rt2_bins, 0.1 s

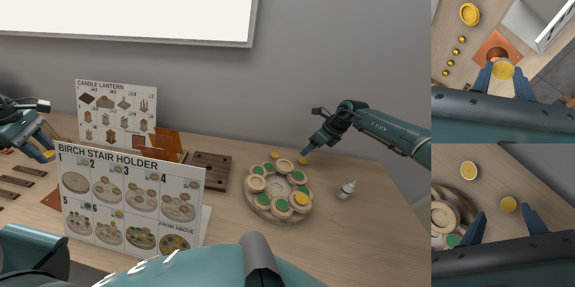R 646 -259 91, 15 20 -97, 74 -67 -2, 62. L 332 564 212, 4 -6 -100, -93 -36 -2, 36. Base. Head 12 42. Camera 111 17 549, 72 15 -67, 20 -98 0

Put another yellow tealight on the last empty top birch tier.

0 129 128 121 128 128 127 110 146 124 128 125 126 126 196 128 128 128 128 128
